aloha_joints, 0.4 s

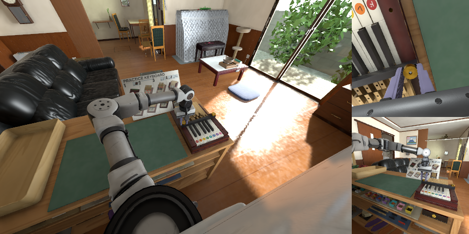R joints -20 96 99 101 86 80 104, 684 -256 102, 0 0 -100, 8 100 1, 27. Torso joints 629. Base. Camera 244 -29 662, 65 -25 -72, -37 -93 0
[-0.342, 1.680, 1.725, 1.760, 1.494, 1.404, 1.821, 0.24, 0.629, 0.000, 0.000, 0.000]

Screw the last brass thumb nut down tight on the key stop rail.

[-0.341, 1.661, 1.709, 1.751, 1.505, 1.422, 2.717, 0.20, 0.629, 0.000, 0.000, 0.000]
